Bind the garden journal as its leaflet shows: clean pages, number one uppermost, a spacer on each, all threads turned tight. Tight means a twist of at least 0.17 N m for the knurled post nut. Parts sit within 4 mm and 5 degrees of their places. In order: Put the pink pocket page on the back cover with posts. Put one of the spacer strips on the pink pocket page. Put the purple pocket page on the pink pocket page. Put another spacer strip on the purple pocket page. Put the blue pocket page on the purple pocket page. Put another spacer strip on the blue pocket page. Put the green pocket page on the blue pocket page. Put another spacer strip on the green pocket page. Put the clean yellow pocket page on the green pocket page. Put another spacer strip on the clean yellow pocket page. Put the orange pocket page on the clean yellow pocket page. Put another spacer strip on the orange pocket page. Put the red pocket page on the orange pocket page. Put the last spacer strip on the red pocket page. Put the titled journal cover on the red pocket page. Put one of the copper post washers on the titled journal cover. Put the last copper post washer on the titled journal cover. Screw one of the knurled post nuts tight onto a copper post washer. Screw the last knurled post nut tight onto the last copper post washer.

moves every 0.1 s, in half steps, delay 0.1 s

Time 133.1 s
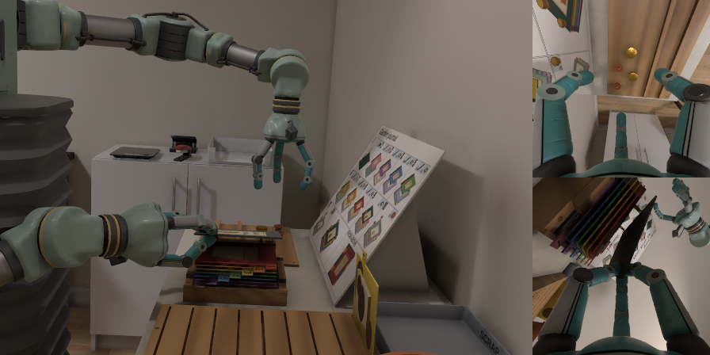C510 R482568468578510561498402518000t500491646i506504645m495504645e383578388 L512562557499600499421499439090t500558647i543475647m456475647e446488576

R498504500492500500500 L500512498t500491500i489506500m510506500
R498500500490500498500t500517490i480488485m519488485 L498512498t500491500i489506500m511506500
R498498500492500498500t500506497i493496496m507496496 L498512498t500489500i489506500m511506500
Rt500499500i501500500m499500500 L498512498t500488500i489506500m511506500
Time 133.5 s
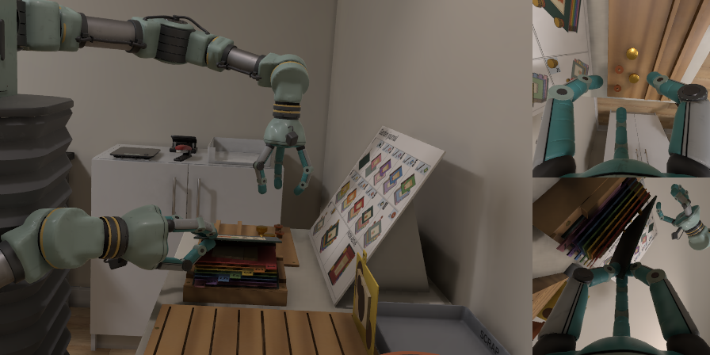C510 R481569469578512561498403522000t500491646i506504645m495504645e383578388 L513564557499600499421499439064t500548647i531482647m468482647e446489575

R498498498498500500500t500498500i502501500m498501500 L500512498t500487500i495503500m505503500
Rt500497499i502501499m498501499 L500512498t500487500i495503500m505503500
R490500490498498502500t500497499i503501499m497502499 L500512498t500487500m503502500
R482504480496496506500t500495500i505502500m494502500 L498512498502500498500t500495498i491505497m509505497
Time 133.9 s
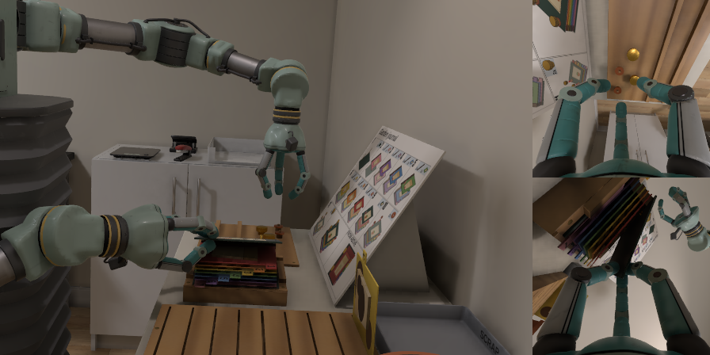C510 R481569469578513561498403524005t500488646i508506646m493506646e383578388 L513567557499600499421499439040t500532647i522487647m477487647e447491575

R473510473494494508500i505502501m494502501 L498512498t500496500i499501500m502501500
R471510471494492508500 L498510496t500498500
R461506467494492508500i502501501 L500512496
R457494465494490506500i502501501 L500512498
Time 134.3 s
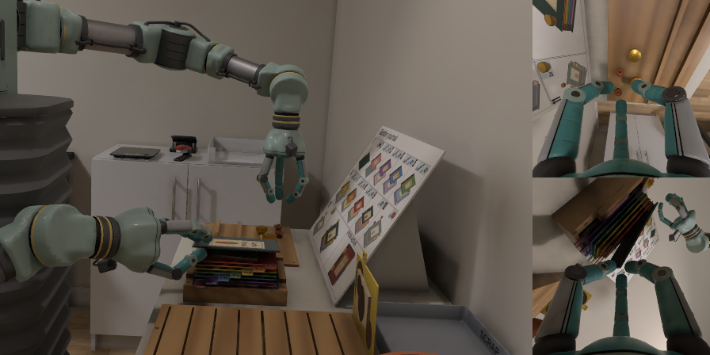C510 R478571465576518562501404527015t500483646i513508646m487508646e383576382 L513570557500600500421500439029t500525647i518489646m482489646e447493575

R467464465492488500500t500501501 L500512498t500499500
R489434470490484492500 L498512498
R509424470486478484500t500501500e586460418 L500512498
R521430466482472478500m499500501e608440400 L500514498
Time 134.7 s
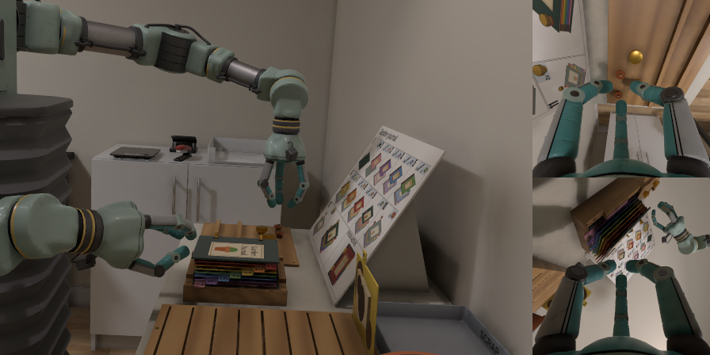C510 R472567460571522567500405532016t500483647i514508647m487508646e385572370 L513572557500600500421500439029t500523647i520489647m481489647e447494574

R527436461479468474500e615416385 L500512498
R527438459479466472500e615398383 L498512498
R525438459479466472500e610382391 L498512500
R523442461479468474500e598376404 L498512500
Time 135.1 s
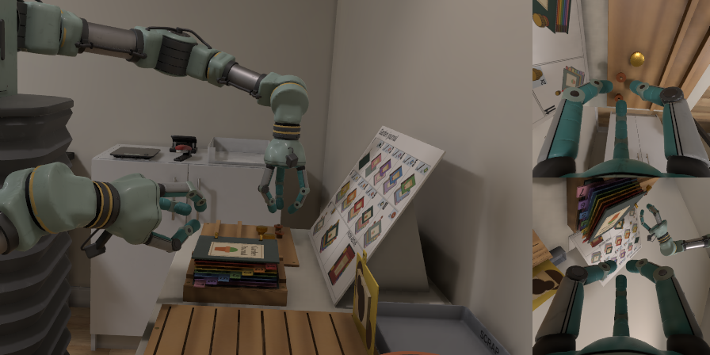C510 R477555454562521576480411541017t500484646i514508647m486508647e403560352 L514575557500600500421500439029t500523647i520489647m481489647e448496573

R519452470484474478500e576390428 L498512500
R515466478488480484500e553414451 L498510500
R508480486494488490500e531446473 L498506500
R504488492496494494500e520470486 L498502500
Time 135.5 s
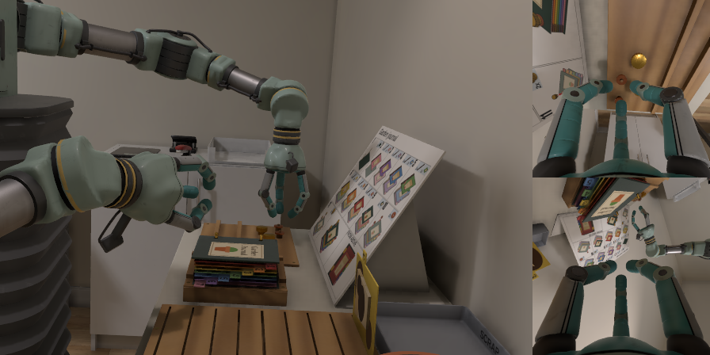C510 R480547449551522583462419545017t500484646i514508647m486508647e416541338 L514578557500600500421500439029t500523647i520489647m481489647e448497573

Re512486494 L498500500
hold
R498496500
hold
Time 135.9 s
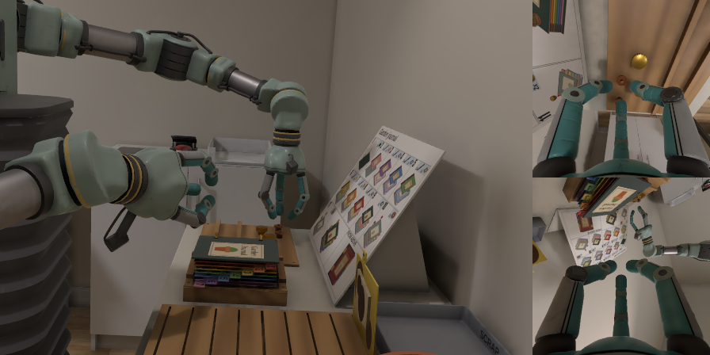C510 R481546448550522584459421545017t500484646i514508647m486508647e418537336 L514578557500600500421500439029t500523647i520489647m481489647e448498573

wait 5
R496498502
L496498502
hold
hold
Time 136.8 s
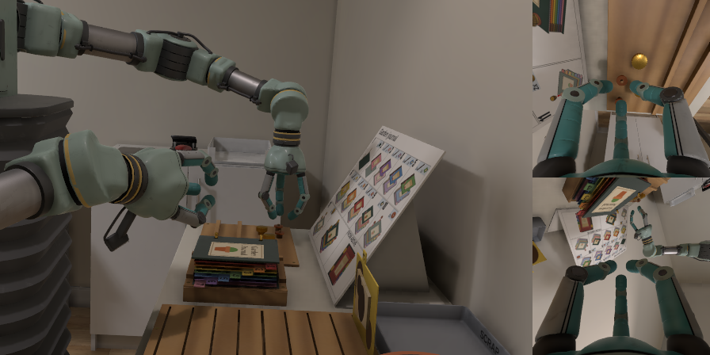C510 R481546448550522584459421545017t500484646i514508647m486508647e419537336 L514578557500600500421500439029t500523647i520489647m481489647e448498573

hold
L496514500
L496530500
L496544500
L498544500
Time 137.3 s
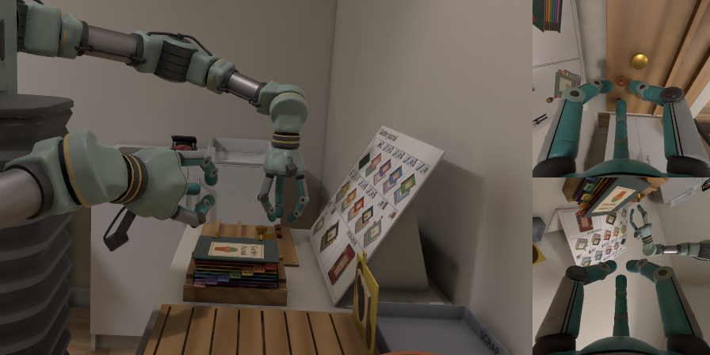C510 R481546448550522584459421545017t500484646i514508647m486508647e419537336 L514581557500600500421500439029t500523647i520489647m481489647e448499572

L498538500
L496528500
L496516500
hold
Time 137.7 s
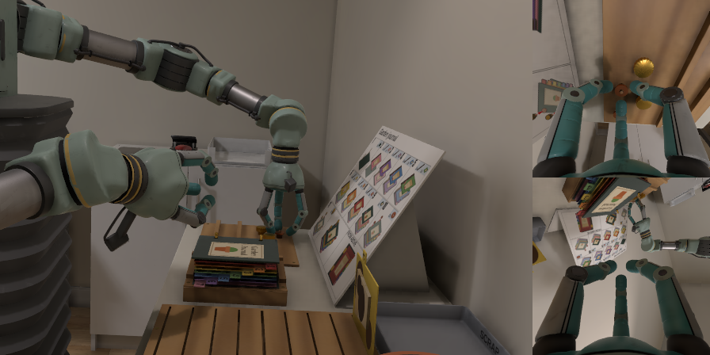C510 R481546448550522584459421545017t500484646i514508647m486508647e419537336 L514588557500600500421500439029t500523647i520489647m481489647e449504571

hold
Lt500496500i496502500m504502500
Lt500495500i495503500m505503500
Lt500495500i495503500
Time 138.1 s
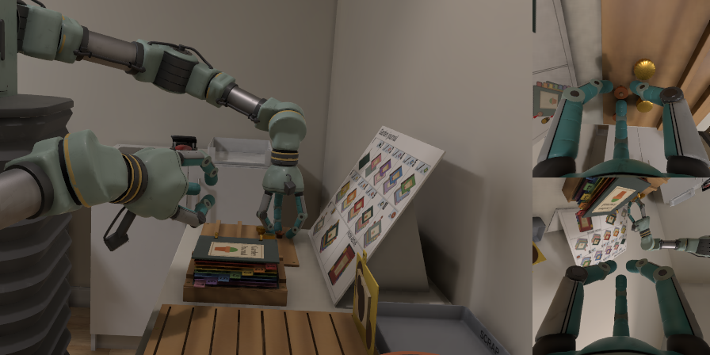C510 R481546448550522584459421545017t500484646i514508647m486508647e419537336 L514589557500600500421500439028t500522647i519489647m481489647e449505570

Lt500497499i496502498m503502498
Lt500492497i490505495m510506495
Lt500498499i497501499m502501499
Lt500496498i494504498m506503498
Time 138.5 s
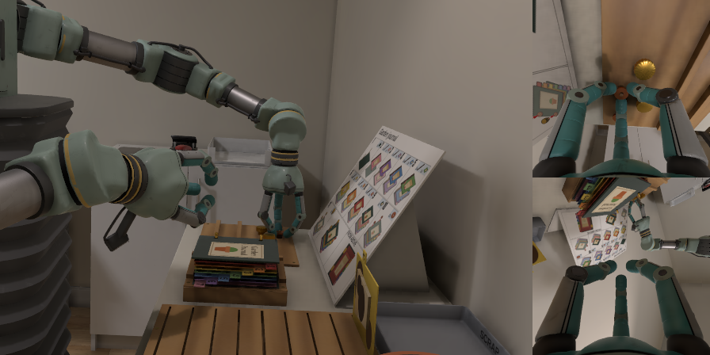C510 R481546448550522584459421545017t500484646i514508647m486508647e419537336 L514589557500600500421500439017t500517646i514492646m486492646e449505570

Lt500492497i489507495m510505496
Lt500490496i487508493m512507494
Lt500491496i488507493m511506494
Lt500493496i490506494m510505495
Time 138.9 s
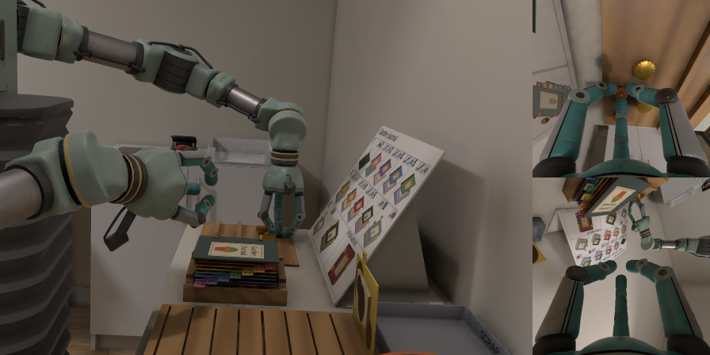C510 R481546448550522584459421545017t500484646i514508647m486508647e419537336 L514589557500600500421500439015t500516646i514492646m487493646e449505570

Lt500494497i491506495m509503496
Li492506496m508503497
Li491506495m508503496
Li490506495
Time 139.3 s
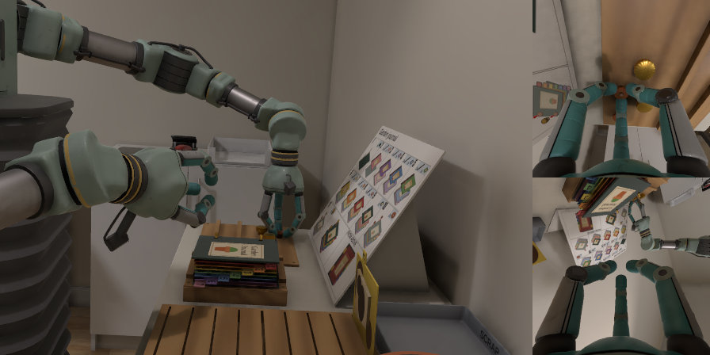C510 R481546448550522584459421545017t500484646i514508647m486508647e419537336 L514589557500600500421500439015t500516646i514492646m487493646e449505570

hold
L498494500
L498482500
L496466498500498500500
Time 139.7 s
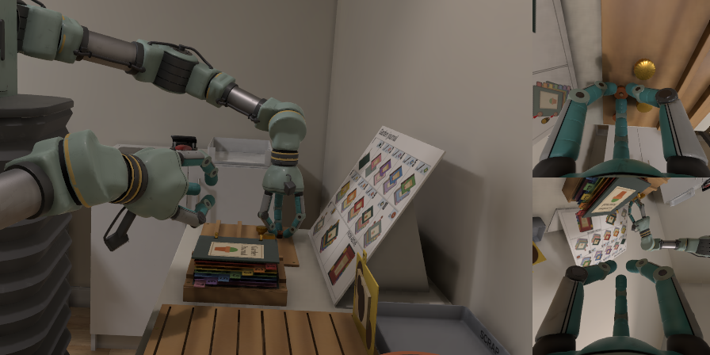C510 R481546448550522584459421545017t500484646i514508647m486508647e419537336 L514589557500600500421500439015t500516646i514492646m487493646e449505570

L494446492500490500500
L492428482500480500500
L487410470500466500500
L485398460500458500500e496454512
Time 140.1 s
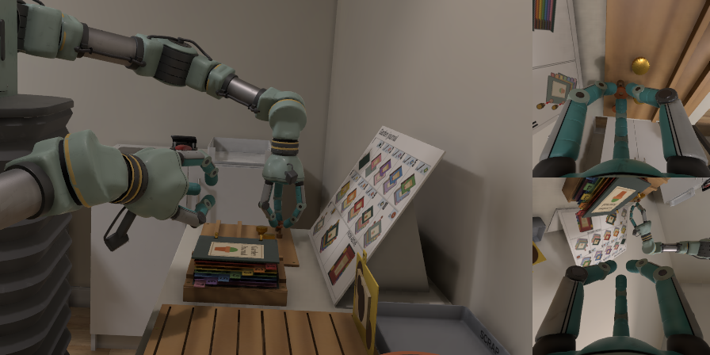C510 R481546448550522584459421545017t500484646i514508647m486508647e419537336 L513582556500600500424500435015t500516646i514492646m487493646e448500572

L475408445500454500500e492458512
L466428431500454500500
L456456413500452500500
L450478401500452502500
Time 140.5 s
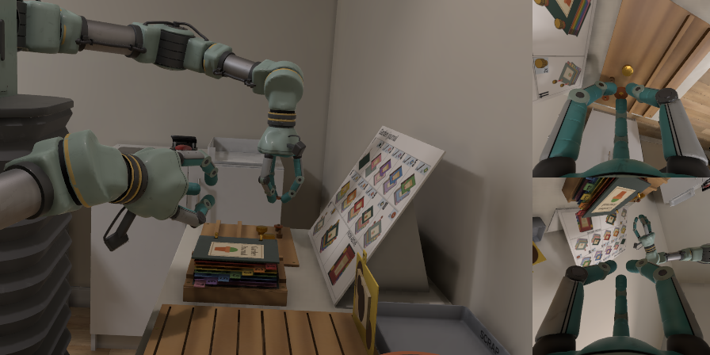C510 R481546448550522584459421545017t500484646i514508647m486508647e419537336 L510566548501600500443501418015t500516646i514492646m487493646e446492575

L446492391500452502500
L443496389500452500500
L443498387498452500500
L441498389498452500500
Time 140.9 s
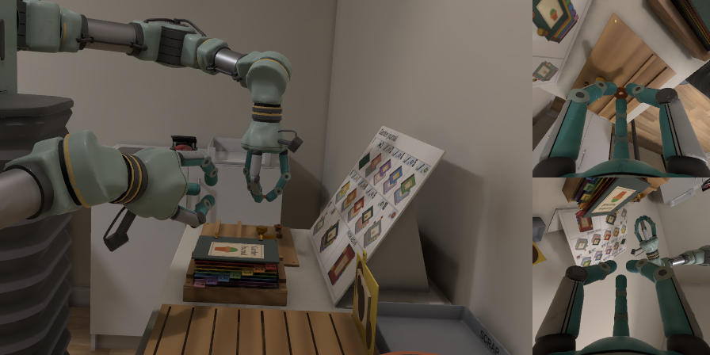C510 R481546448550522584459421545017t500484646i514508647m486508647e419537336 L501564530500600501468501405015t500516646i514492646m487493646e448492574

L441498389498452500500
L443496389500452500500
L444496391500452500500
L448500399500456502500
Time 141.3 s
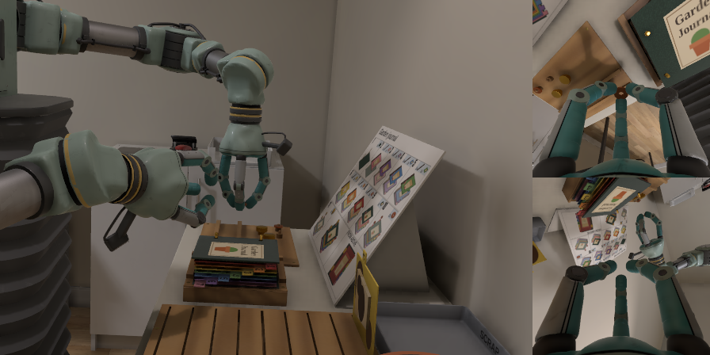C510 R481546448550522584459421545017t500484646i514508647m486508647e419537336 L492564511500600500496500400015t500516646i514492646m487493646e452494568

L458506421498466500500
L471512449498476500500
L483512474
L492508488500494500500
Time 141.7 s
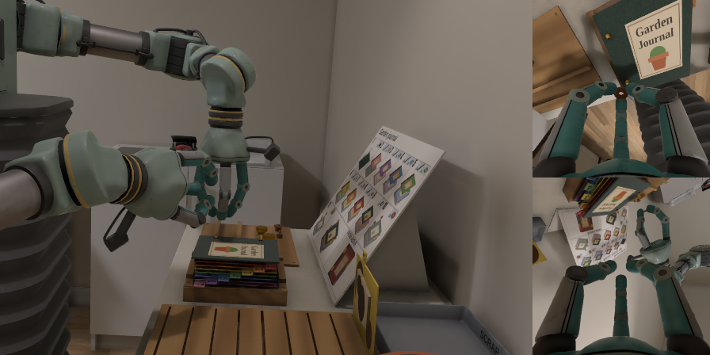C510 R481546447550522584459421545017t500484646i514508647m486508647e419537336 L484565496500600500519500402015t500516646i514492646m487493646e456498560

hold
hold
hold
hold
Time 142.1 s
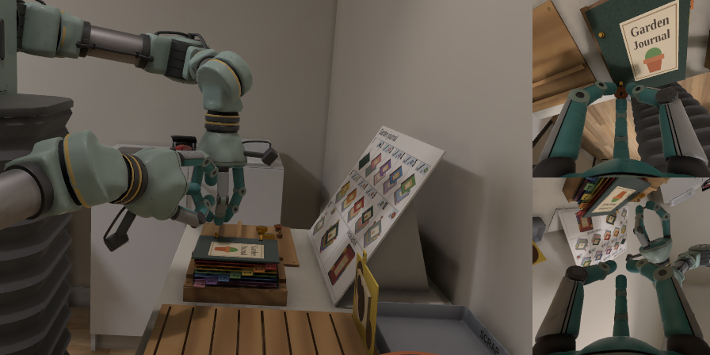C510 R481546448550522584459421545017t500484646i514508647m486508647e419537336 L483566494500600501521501402015t500516646i514492646m487493646e457499559

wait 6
L498498502
hold
hold
L496514502500500498500
L494528502
L494532502e496532498
L496526502500500498500
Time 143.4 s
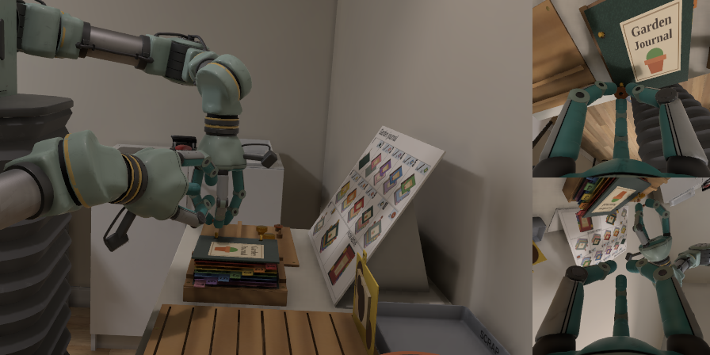C510 R481546448550522584459421545017t500484646i514508647m486508647e419537336 L483569494500600501521500402015t500516646i514492646m487493646e457501559

L496518502
L498512502t500496498i492505496m506503497
Lt500499500i497502499m502501499
L498502502t500501500i501500500m499500500
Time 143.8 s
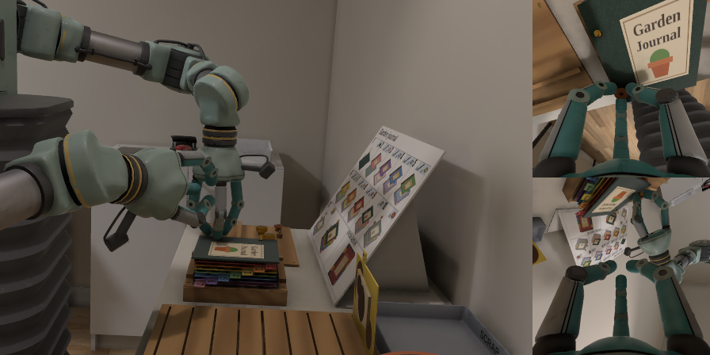C510 R481546448550522584459421545017t500484646i514508647m486508647e419537336 L483573494501600501521500402015t500516646i514492646m487492646e456505559

Lt500502500i502499500m498499500
Lt500503500i503498500m497498500
Lt500504500i504498500m497498500
hold
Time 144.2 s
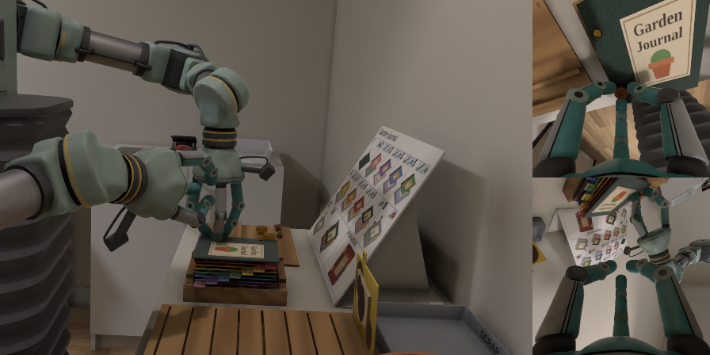C510 R481546448550522584459421545017t500484646i514508647m486508647e419537336 L483573494501600501521500402020t500519646i516491646m485492646e456505559

Lt500503500
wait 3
Lt500499500
L498494500
L498476500
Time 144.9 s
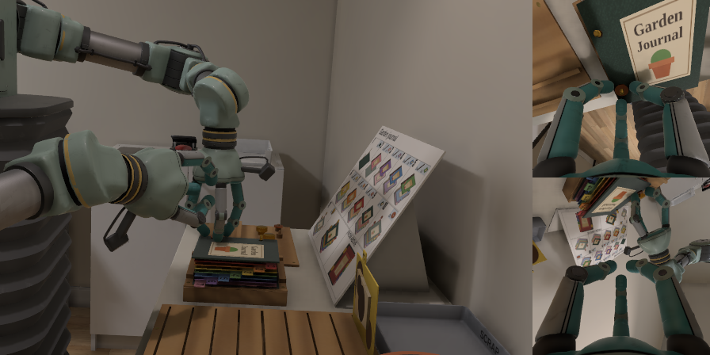C510 R481546448550522584459421545017t500484646i514508647m486508647e419537336 L483573494501600501521500402026t500522646i519490647m483490646e456505559

L500458506500496500500t500499500
L509452528500486500500t500501500i501499500m498499500
L517460554500472500500
L526476575500462500500m498499500
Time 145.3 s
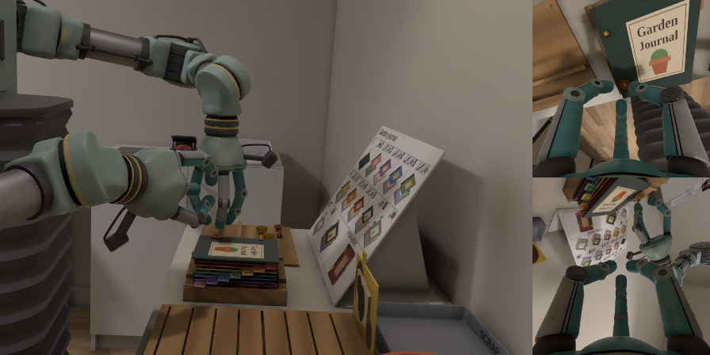C510 R481546448550522584459421545017t500484646i514508647m486508647e419537336 L484567497501600501526500403027t500522646i519489647m482490646e456502560

L530488587500456500500t500501501
L532496591500454500500
L532498591500454500500
L534498589500454500500
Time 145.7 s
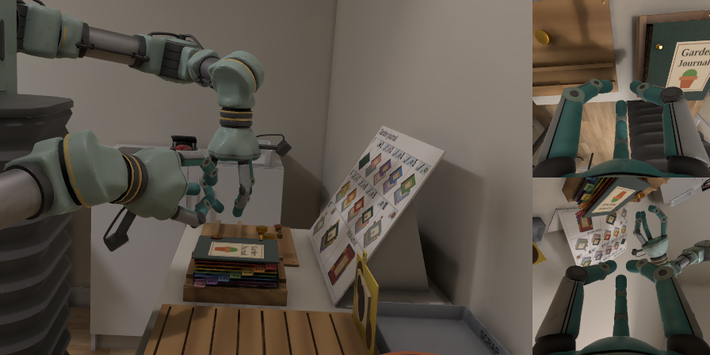C510 R481546448550522584459421545017t500484646i514508647m486508647e419537336 L490566511501600501550500413029t500523647i520489647m481489646e451500568

L534498589500454500500
L534498589500454500500
L532498589500454498500
L532498589500454498500
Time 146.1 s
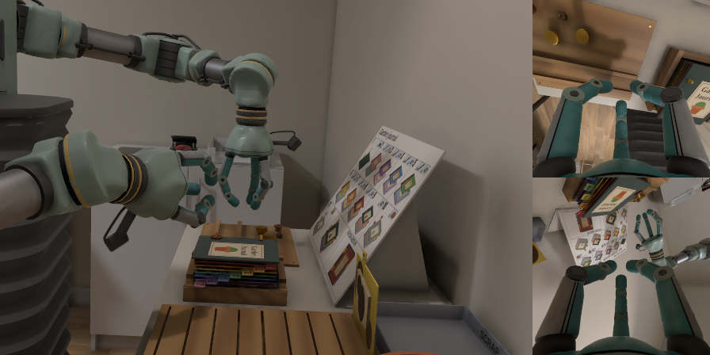C510 R481546448550522584459421545017t500484646i514508647m486508647e419537336 L496566526500600501572500430029t500523647i520489647m481489646e446500575

L532498591500454500500
L532498589500454500500
L532498589500454500500
L532498589500454500500
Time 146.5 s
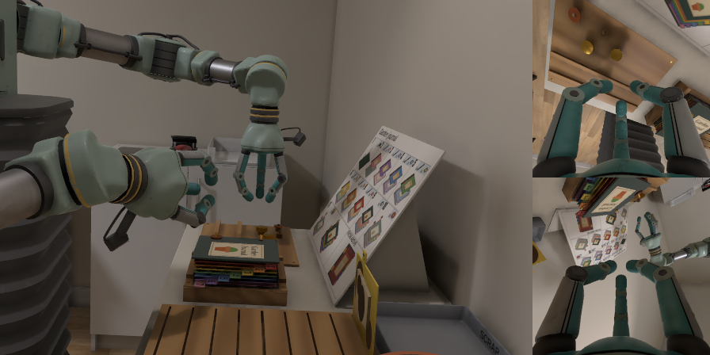C510 R481546448550522584459421545017t500484646i514508647m486508647e419537336 L502566542500600500588500453029t500523647i520489647m481489646e442500579

L532496589500454500500
L532496589502454500500
L532498587502454498500
L530502579502454498500
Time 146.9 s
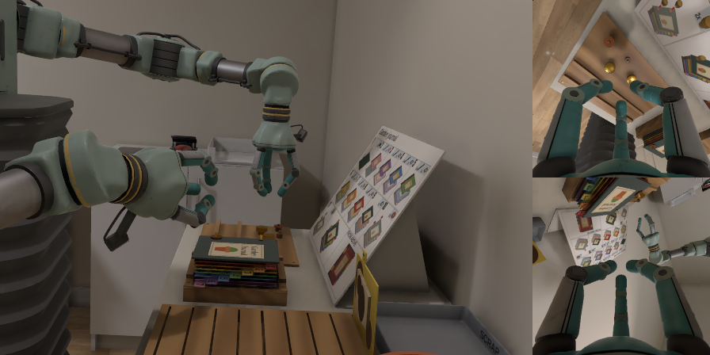C510 R481546448550522584459421545017t500484646i514508647m486508647e419537336 L508566558499600500598501479029t500523647i520489647m481489646e441500580

L526506569500454498500
L519514554500454500500
L513522538500454500500
L506530520500456500500
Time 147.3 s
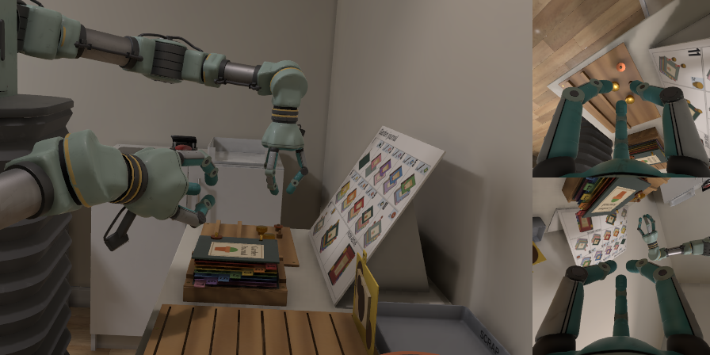C510 R481546448550522584459421545017t500484646i514508647m486508647e419537336 L513568569500600500600500507029t500523647i520489647m481489646e443501578

L500536510502456500500
L498540504502456500500
L498538500500458500500
L498530498500466500500
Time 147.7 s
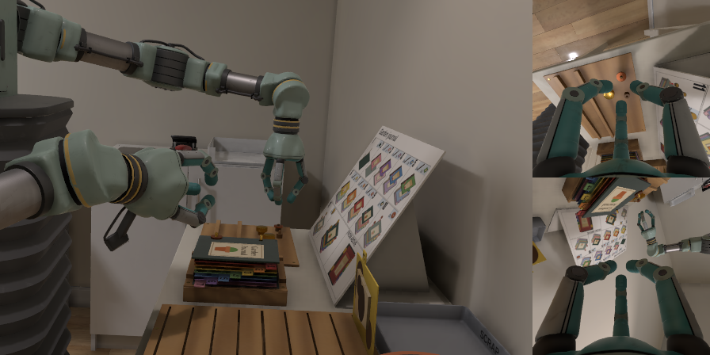C510 R481546448550522584459421545017t500484646i514508647m486508647e419537336 L514574571499600500594501533029t500523647i520489647m481489646e444505576

L498520498500476498500
L498512500500484498500
hold
L496500500500496500500
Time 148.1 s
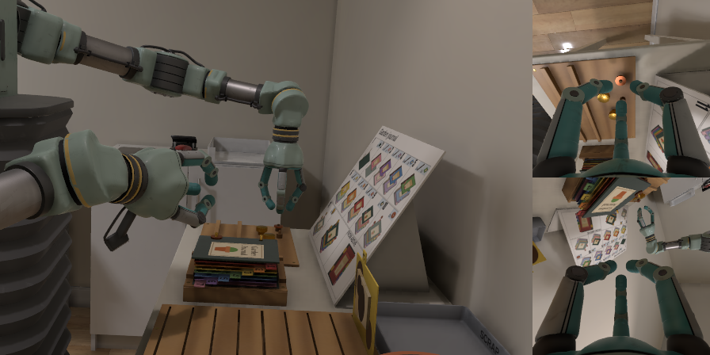C510 R481546448550522584459421545017t500484646i514508647m486508647e419537336 L514578571500600500589500546029t500523647i520489647m481489646e444508575

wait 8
L498496498
hold
hold
L496512498
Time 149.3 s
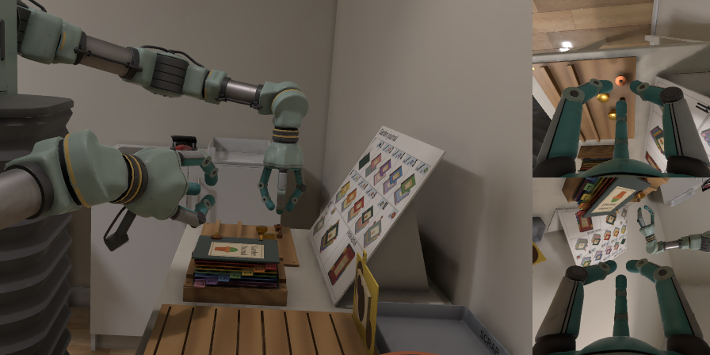C510 R481546448550522584459421545017t500484646i514508647m486508647e419537336 L514578571500600500588501547029t500523647i520489647m481489646e444508575

L496530498
L494544496
L496546496
L496538498
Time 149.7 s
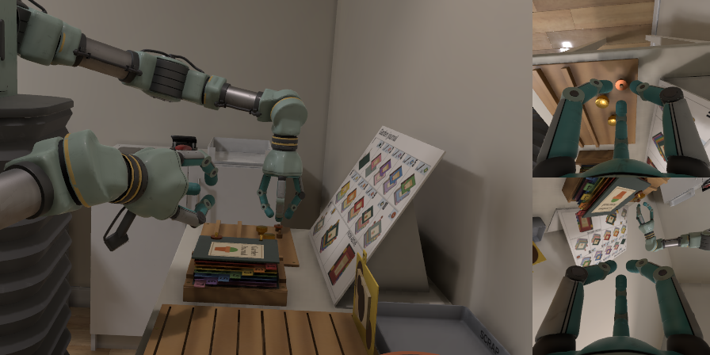C510 R481546448550522584459421545017t500484646i514508647m486508647e419537336 L513584571499600500588501547029t500523647i520489647m481489646e444510574

L496528498
L498514500
hold
hold
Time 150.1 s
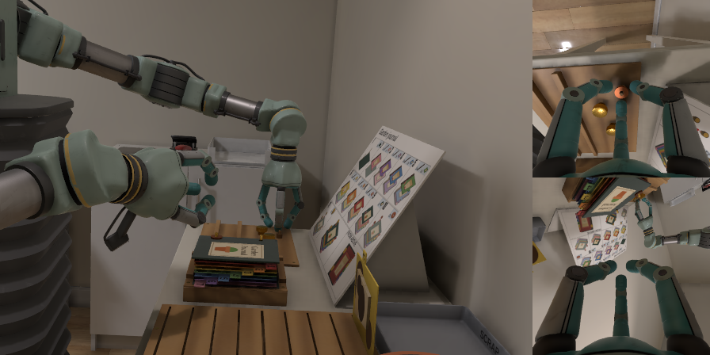C510 R481546448550522584459421545017t500484646i514508647m486508647e419537336 L513589571499600500588501547029t500523647i520489647m481489646e444514572

Lt500495500i496502500m503502501
Lt500494500
Lt500494500i495502500m504502500
Lt500497499i497501499m503502499
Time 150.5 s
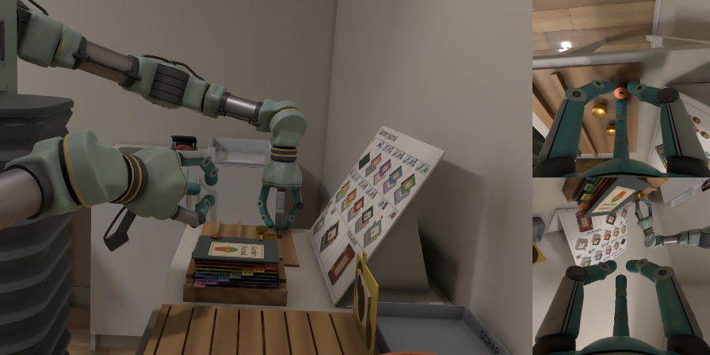C510 R481546448550522584459421545017t500484646i514508647m486508647e419537336 L513589571500600500588501547022t500518647i517491647m483490647e444514572

Lt500493497i491505496m510505496
Lt500498499i498501499m502501499
Lt500495499i495503498m505503498
Lt500494498i493504497m506504497
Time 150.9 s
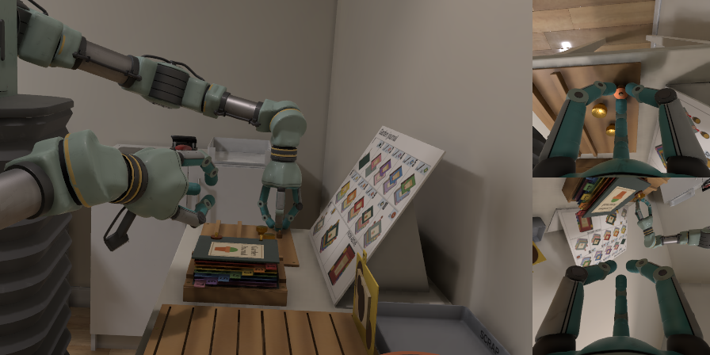C510 R481546448550522584459421545017t500484646i514508647m486508647e419537336 L513589571500600500588501547017t500516646i515491646m486492646e444514572

hold
Li494504497
Lt500496498i495504498m505503498
hold
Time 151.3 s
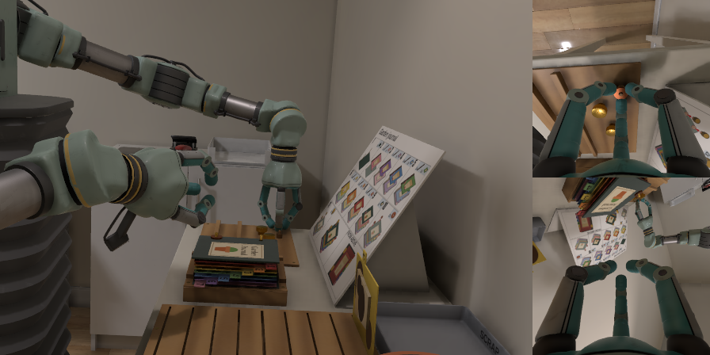C510 R481546448550522584459421545017t500484646i514508647m486508647e419537336 L513589571500600500588501547016t500515647i514491646m486492646e444514572

Li496503498m504502498
hold
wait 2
L496494500
L496484500i495503497
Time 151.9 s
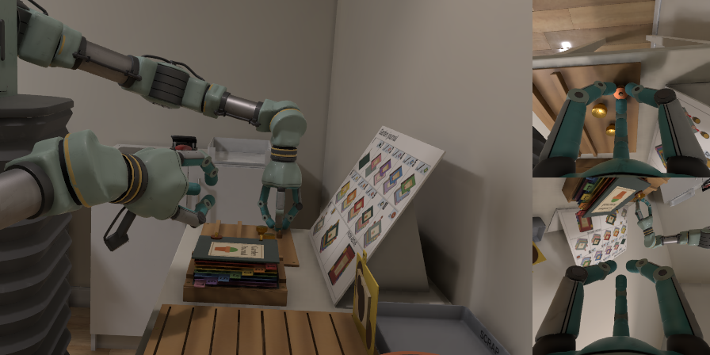C510 R481546448550522584459421545017t500484646i514508647m486508647e419537336 L513589571500600500588501547016t500515646i515492646m486492646e444514572

L496468498500498500500m504503498
L496450490500490500500
L494434482500480500500t500495498i494504498m505503498e496478512
L491416470500470500500t500494497i493504497m506504497
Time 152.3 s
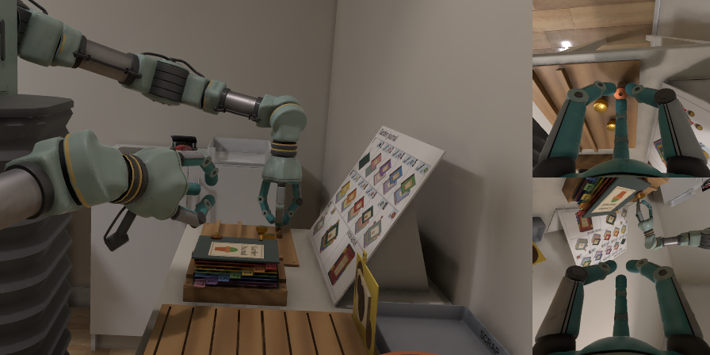C510 R481546448550522584459421545017t500484646i514508647m486508647e419537336 L513585570500600500587501548016t500516646i515492646m486492646e444512574

L487406460500462500500
L487410448500456500500
L487424434500454500500t500495498m506503497
L486448414500454500500
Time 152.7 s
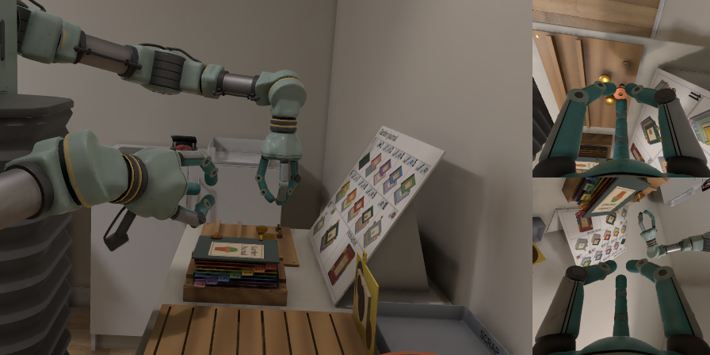C510 R481546448550522584459421545017t500484646i514508647m486508647e419537336 L512571564500600500576500565016t500515646i514491646m486492646e442506577

L486470398500454502500
L485486388500454502500
L483494382498454502500
L483496380498454500500
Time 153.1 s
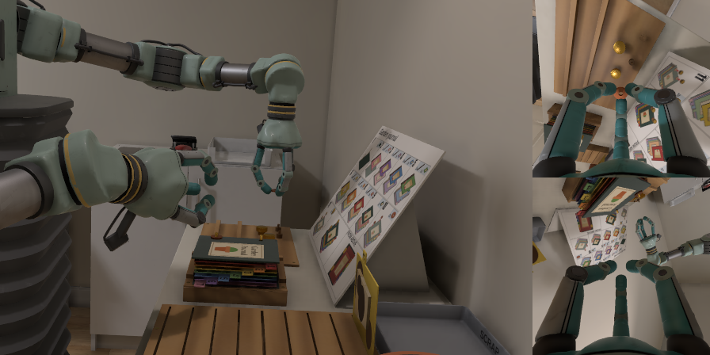C510 R481546448550522584459421545017t500484646i514508647m486508647e419537336 L510564548500600500555500584016t500515646i514491646m486492646e444505575

L483498380500454500500
L483498382500454500500
L483498380500452500500
L485498380498452500500e537514437
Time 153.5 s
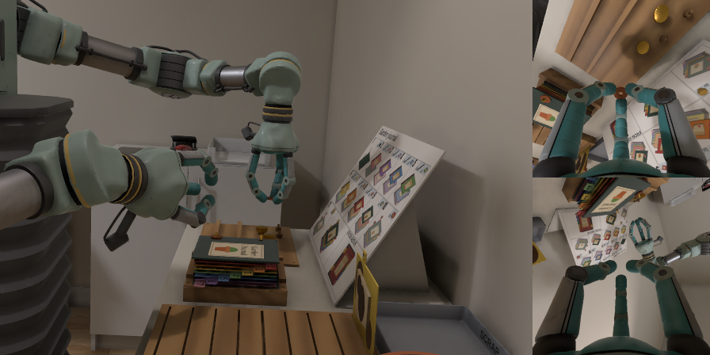C510 R481546448550522584459421545017t500484646i514508647m486508647e419537336 L507564528500600500530500595016t500515646i514491646m486492646e449509568

L485498380498454500500e537508435
L485496386500456500500e537500433
L486498394500458500500e535500433
L486506418500468500500e527500445
